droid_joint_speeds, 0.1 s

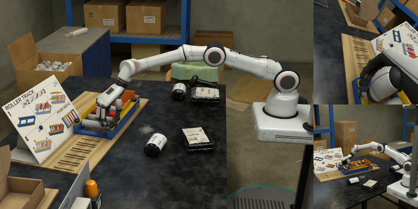R joints -2 66 41 17 56 -71, 889 126 93, -1 0 -100, 75 67 0, 24, tips 21 44 177, 34 88 178, 9 89 178, -14 57 94, -31 56 84. Torso joints 521. Base. Camera 449 1767 977, 12 -90 -42, -99 -13 0

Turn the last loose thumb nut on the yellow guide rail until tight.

[-0.04, -0.17, 0.31, 0.01, -0.34, 0.39, 0.94, 0.002, 0.034, -0.009, 0.000, 0.000, 0.000, 0.000, 0.000, 0.000, 0.000, 0.000, 0.000, 0.000, 0.000, 0.000, 0.001, 0.000, 0.000, 0.00]
